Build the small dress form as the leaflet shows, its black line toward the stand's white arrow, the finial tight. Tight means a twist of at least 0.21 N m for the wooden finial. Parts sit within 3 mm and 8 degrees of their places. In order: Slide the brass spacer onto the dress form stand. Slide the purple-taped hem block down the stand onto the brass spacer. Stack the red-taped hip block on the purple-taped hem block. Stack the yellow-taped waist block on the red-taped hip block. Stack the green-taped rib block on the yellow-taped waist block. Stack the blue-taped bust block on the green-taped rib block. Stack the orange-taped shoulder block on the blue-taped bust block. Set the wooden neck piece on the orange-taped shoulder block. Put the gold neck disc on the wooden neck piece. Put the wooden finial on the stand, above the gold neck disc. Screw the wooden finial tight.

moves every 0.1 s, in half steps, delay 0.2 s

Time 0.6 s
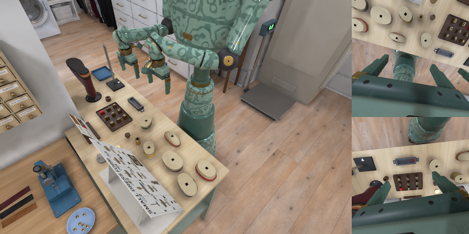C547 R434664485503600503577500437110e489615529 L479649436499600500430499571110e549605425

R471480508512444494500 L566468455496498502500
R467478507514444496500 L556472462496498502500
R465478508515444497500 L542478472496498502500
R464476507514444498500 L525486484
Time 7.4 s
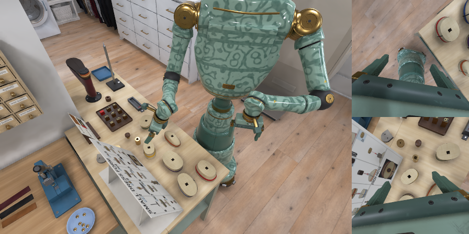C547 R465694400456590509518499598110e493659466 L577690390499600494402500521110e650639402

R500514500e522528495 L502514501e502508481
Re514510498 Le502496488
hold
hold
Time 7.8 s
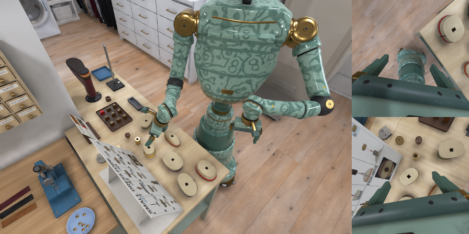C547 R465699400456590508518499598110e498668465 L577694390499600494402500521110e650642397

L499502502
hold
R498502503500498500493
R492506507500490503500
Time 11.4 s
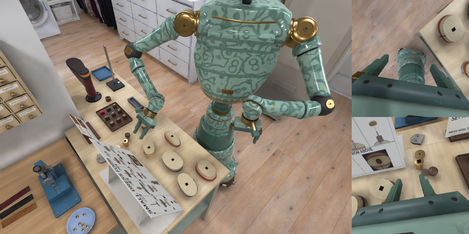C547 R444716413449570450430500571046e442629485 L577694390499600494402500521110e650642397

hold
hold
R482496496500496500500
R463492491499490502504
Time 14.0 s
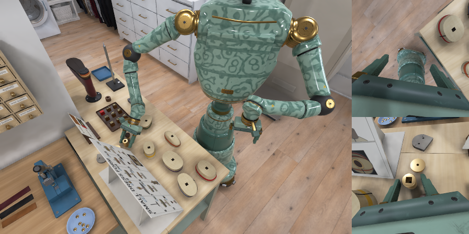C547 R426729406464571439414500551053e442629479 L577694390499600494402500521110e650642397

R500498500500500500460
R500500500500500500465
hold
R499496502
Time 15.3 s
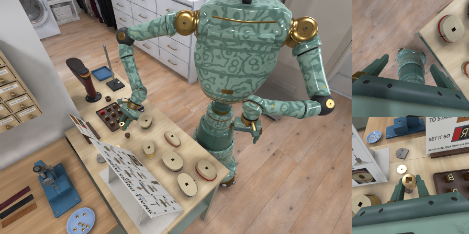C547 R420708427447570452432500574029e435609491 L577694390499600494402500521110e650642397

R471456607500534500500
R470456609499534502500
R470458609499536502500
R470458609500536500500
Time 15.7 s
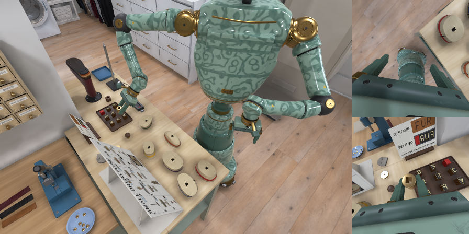C547 R414698450437570466453500588029e434595497 L577694390499600494402500521110e650642397

R471458610500536500500
R471456610500536500500e511442519
R471456610500536500500
R472456608500536500500
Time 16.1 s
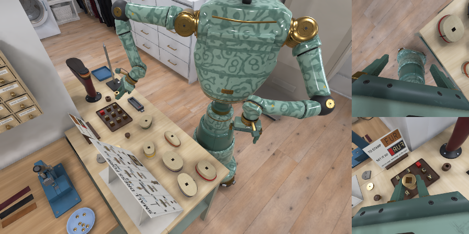C547 R409691469431570480474501596029e435585499 L577694390499600494402500521110e650642397

R474456610503536500500
R474456610503536500500
R475454608500536500500
R477452607500536500500
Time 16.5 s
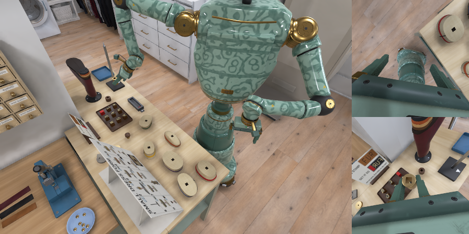C547 R403682493429570499499500600029e438573502 L577694390499600494402500521110e650642397

R477452607500536500500
R478452605500536500500
R477448602501538498500
R480444596501538498500
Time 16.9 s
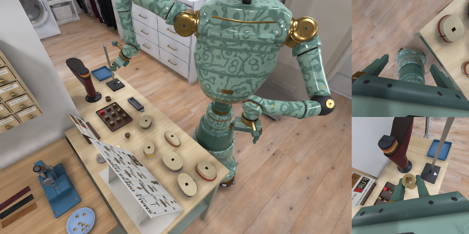C547 R398671518432570520529501596029e443560503 L577694390499600494402500521110e650642397

R480440586500536500500
R483444563500528500500
R489454537502520501500
R494472513502512501500
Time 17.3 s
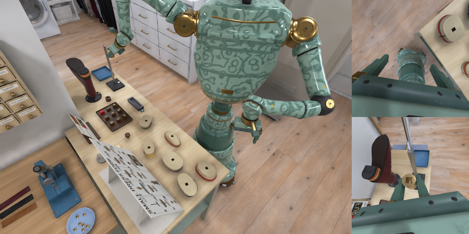C547 R393659536439571536552501586029e447552501 L577694390499600494402500521110e650642397

R498488503
hold
hold
R499474502
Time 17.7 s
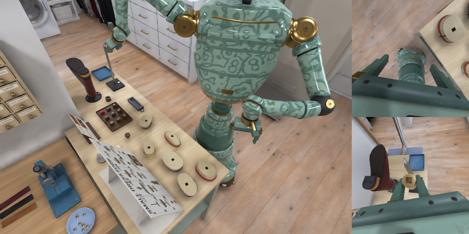C547 R392655538441570540556501583029e447550499 L577694390499600494402500521110e650642397

R495446503
R487424510
R475422518
R460444527
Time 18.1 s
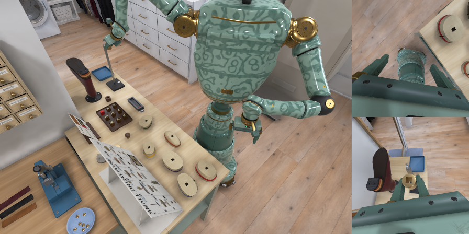C547 R391646539441570539556501583029e451544497 L577694390499600494402500521110e650642397

R455474531
R466504524
R483520512
R495528503
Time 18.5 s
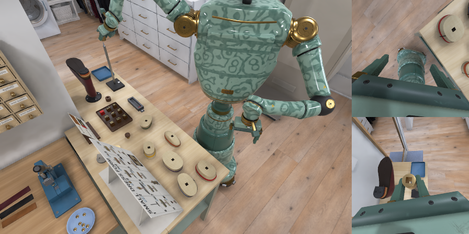C547 R383639544441570539556501583029e453542498 L577694390499600494402500521110e650642397

R500530500
R501530498
R500530500
R502530501
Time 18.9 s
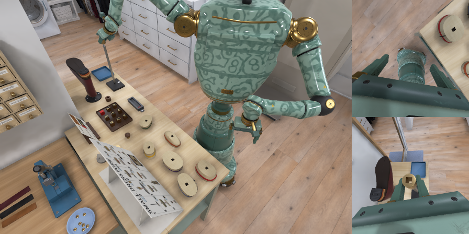C547 R382645544441570539556501583029e449547499 L577694390499600494402500521110e650642397

R502530501
R503540500
R500554500
R500574500
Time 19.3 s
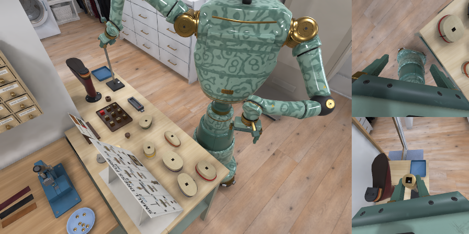C547 R382653544441570539556501583029e446553501 L577694390499600494402500521110e650642397

R500590500
R502602501
R502606501
R500606500
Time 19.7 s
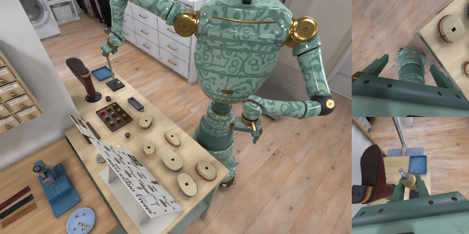C547 R382672544441570539556501583029e439568503 L577694390499600494402500521110e650642397

R500604500
R502606501
R502606501
R502604501
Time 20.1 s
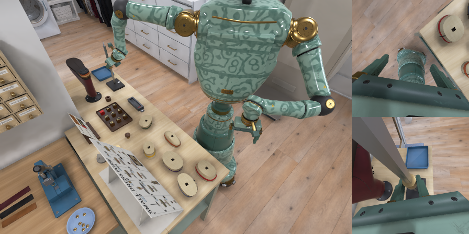C547 R382695545441570539556501583029e435590502 L577694390499600494402500521110e650642397

R502602501
R503588500
R503572500
R502550501
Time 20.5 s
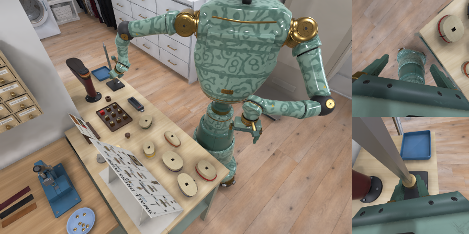C547 R382715545441570539556501583029e436609499 L577694390499600494402500521110e650642397

R502532501
R502514501
hold
hold
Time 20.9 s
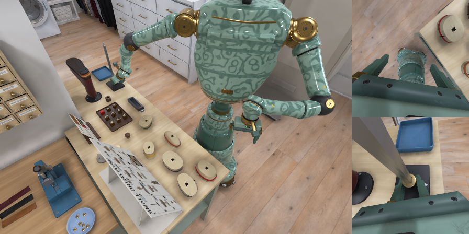C547 R382724545441570540556501583029e441623498 L577694390499600494402500521110e650642397

hold
R501504498498502499516
hold
hold
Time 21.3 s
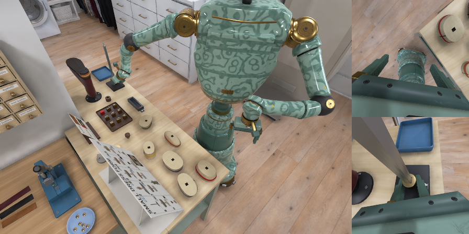C547 R382724545441570540556501583029e441623498 L577694390499600494402500521110e650642397

R499498502
R508488496
R522470485
R540456473500506497507
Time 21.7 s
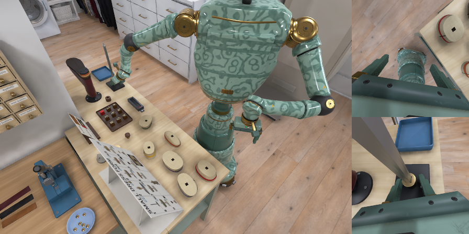C547 R382725545441571540557501582045e441624498 L577694390499600494402500521110e650642397

R560448463497516495500
R576454456490528490530
R587468449485538483500
R589484443481546479524
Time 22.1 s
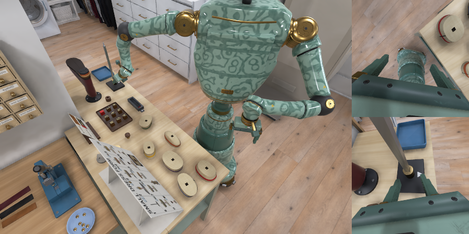C547 R394715537448574543565501576081e435604498 L577694390499600494402500521110e650642397

R588492437477550481500
R585496432477552484500
R583496425477552487500
R579498420480552489500
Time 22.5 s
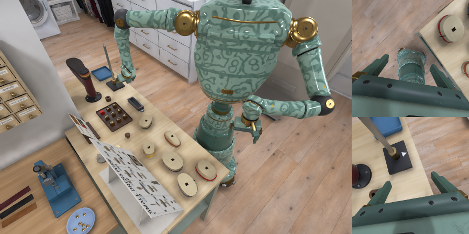C547 R412712524474585545587502549105e435593500 L577694390499600494402500521110e650642397

R576498417482554493500
R573498415484556495500
R571498411485556496500
R569498410488556498500
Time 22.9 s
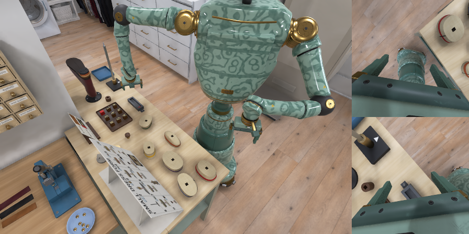C547 R428712507494592539599501512105e435590500 L577694390499600494402500521110e650642397

R566496407492556501500
R562496406494556501500
R562496403496556499500
R559496404498556499500
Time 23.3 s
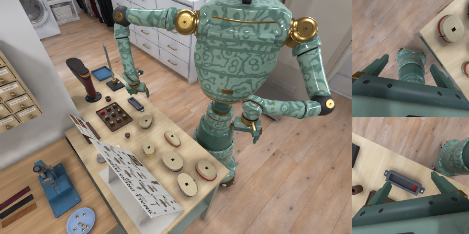C547 R442711487508595531596501471105e434593499 L577694390499600494402500521110e650642397

R556496404500556500500
R554496403501556498500
R554496403502556497500
R553496401505556494500
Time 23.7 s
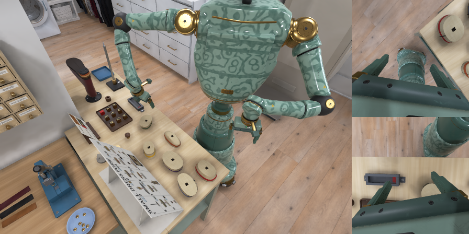C547 R454710467521595525576501435105e434599494 L577694390499600494402500521110e650642397

R551496400503556492500e501534457
R550496399505556491500
R548494398503556490500
R548496401503554487500
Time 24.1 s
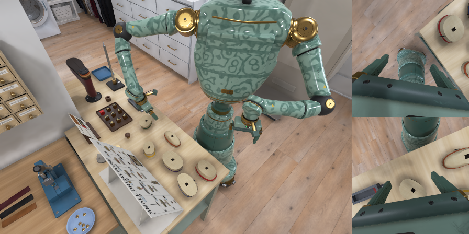C547 R465710445534592517543500410105e434607485 L577694390499600494402500521110e650642397

R546496401503554487500
R546496401501554486500
R544498400500554484500
R543498398497554485500
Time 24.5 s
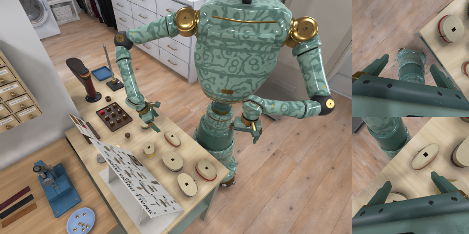C547 R475709424547588502504500400105e436614476 L577694390499600494402500521110e650642397

R541500400495554483500
R538502400494552482500
R537504402491552483500
R535508405488552483500
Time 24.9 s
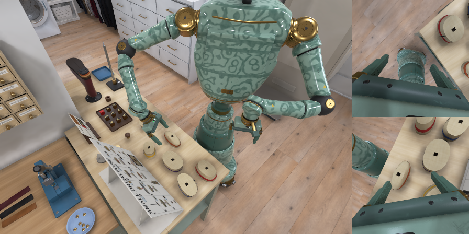C547 R484709402555581480465501406105e439621469 L577694390499600494402500521110e650642397

R533514411487552484500
R527522427489544488500
R518528448492534494500
R510526472495522496500e514516483
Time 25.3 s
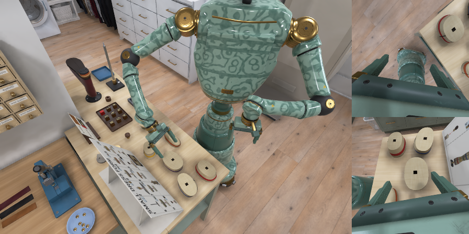C547 R491712383552573455434500425105e444629463 L577694390499600494402500521110e650642397

hold
R500502500497502500500
hold
hold
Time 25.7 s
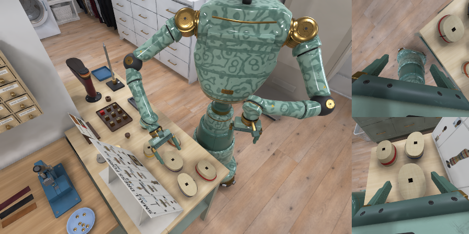C547 R492715379549571448427500431105e446631461 L577694390499600494402500521110e650642397

R509522492
R517544482
R514554486502502501500
R508550493
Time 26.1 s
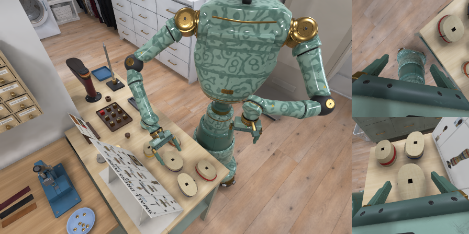C547 R494720378549570448427500431105e449635459 L577694390499600494402500521110e650642397

R503538500
R500526503
R499512502
hold
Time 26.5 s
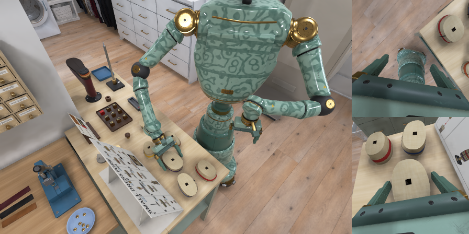C547 R494728377548571448427500432105e454641458 L577694390499600494402500521110e650642397

R499500502500500500500
R499500502500500500460
R499500502500500500460
R500498500500500500460
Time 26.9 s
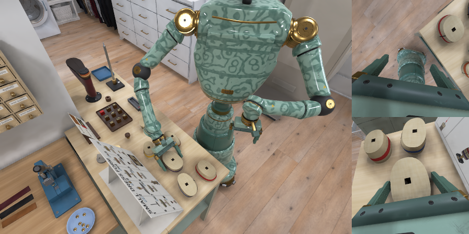C547 R494729377548571448427500432105e455643459 L577694390499600494402500521110e650642397

R500498500500500500490
R501488498500500500490
R500468500500500500490
R500446513500496500500
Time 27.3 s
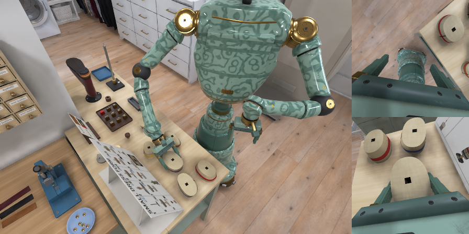C547 R494729377548571448427500432082e455643459 L577694390499600494402500521110e650642397

R503428535500492500500
R500420558502488501500
R493422576502482501500
R488426585502480501500
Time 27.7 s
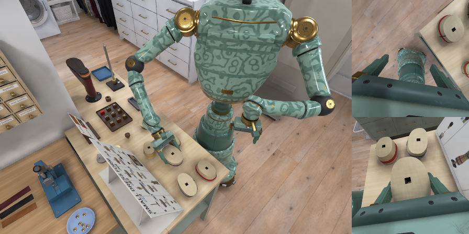C547 R494715383549572451430499429082e445629462 L577694390499600494402500521110e650642397

R482430590501480498500
R475436590501482498500
R467440589500486497500
R460444588498494499500
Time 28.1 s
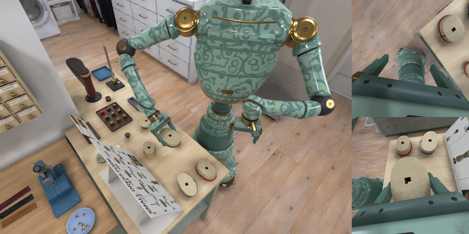C547 R490701401555572458440500420082e436616476 L577694390499600494402500521110e650642397

R456450588497506498500
R462462577498516496500
R475476557498526496500
R487488536498528499500
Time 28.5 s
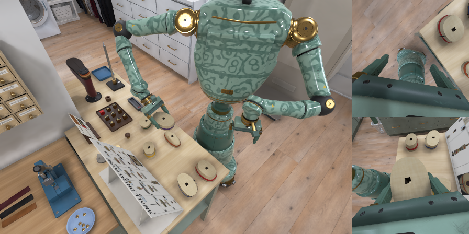C547 R481690419554571455437499422082e434600492 L577694390499600494402500521110e650642397

R493498522500524500500
R497502513502514501500
R499500504502506501500
hold
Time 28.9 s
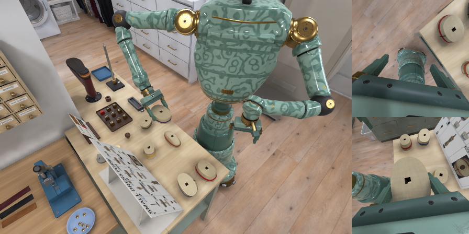C547 R479689425546571447425499434082e434595496 L577694390499600494402500521110e650642397

hold
hold
B500499498
B498494492
B496488484
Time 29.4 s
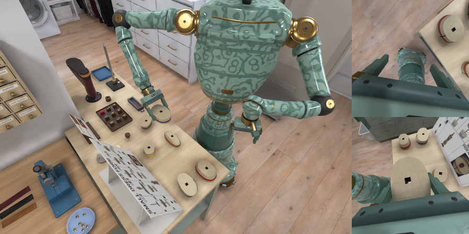C547 R479689425546571447425499434082e434595496 L577694390499600494402500521110e650642397

R498500503 B493481475
B491475467
B489470461
B488466456
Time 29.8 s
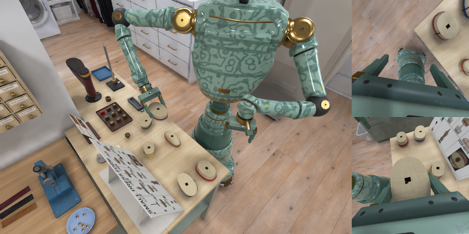C547 R471689433543571444421499439082e429595510 L567694393498600494404500527110e638642396

B486463451
B485461448
B485461447
B485461447
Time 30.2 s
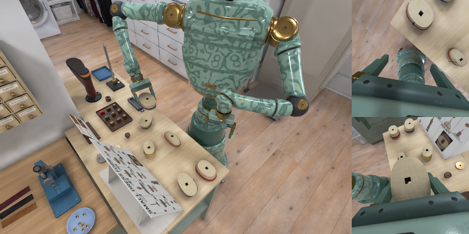C547 R454689456535571439414499450082e422595539 L543694404498600495408500539110e613642397

B486462448
B487464452
B488467457
B489472463
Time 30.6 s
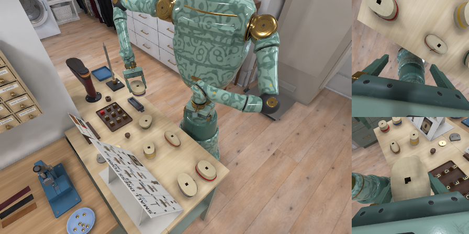C547 R440689481526571435408499462082e420595563 L521694417497600495414500551110e593642400

B492477469
B494483477
B497489486
B499495494
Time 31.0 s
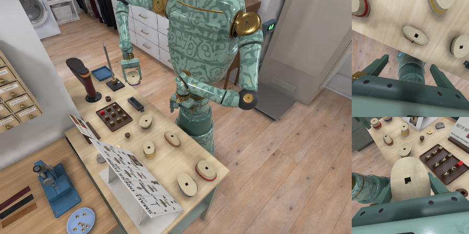C547 R430689506518571432404499474082e420595591 L503694432496600495421500562110e571642407

B501494493
B502487483
B503477470
B503467459
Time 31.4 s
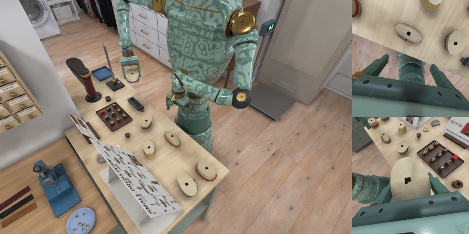C547 R428689510516571432403499476082e420595596 L499694434496600495423500564110e565642408

R496500505498500499500 B504459450
B505455443
R500498500 B505452439
B505450437
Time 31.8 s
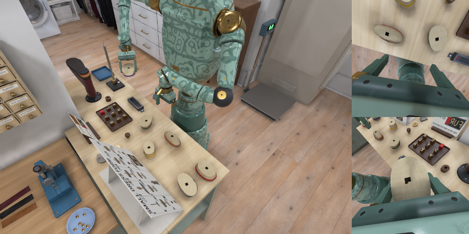C547 R418689529509571430401499487082e419595614 L480694446496600496430500572110e545642412

B504450437
B504453441
B504457447
B504464454
